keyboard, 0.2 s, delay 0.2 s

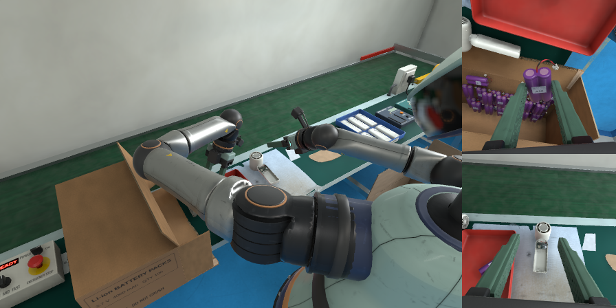R 146 578 757, -39 59 70, 88 1 47, 56. L -82 655 628, -31 91 -28, 80 9 -60, 35. Camera 823, -1 64 77, 100 2 0

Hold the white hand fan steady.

L> d30 r21 w16 i2 q15 l2 x35
